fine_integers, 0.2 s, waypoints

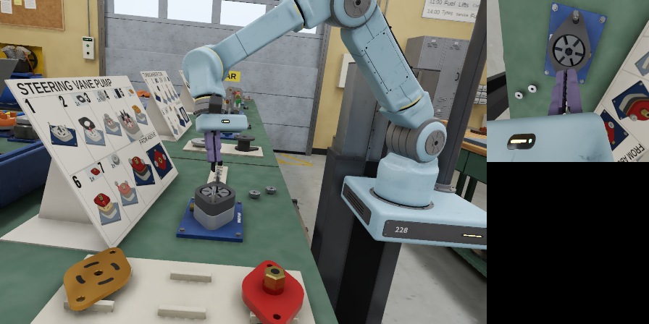R 256 -522 131, 37 17 -92, 41 -91 0, 3. Camera 906 -478 312, -96 3 -28, 0 100 9
25572,-52168,13095,-29205,-6330,-6132,295

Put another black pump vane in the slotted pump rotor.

26690,-52270,11287,-28766,-7436,-6129,0
